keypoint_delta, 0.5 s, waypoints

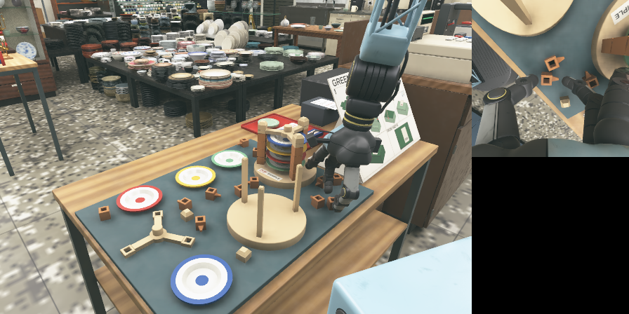R 231 432 626, -12 99 1, -5 -2 100, 45, tips 0 -36 176, 30 119 162, 0 33 178, -30 121 160. Camera 480, 0 47 88, 100 0 0

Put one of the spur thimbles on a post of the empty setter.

R500510500498500527501501474t500508500i500505496m500491499r500503498
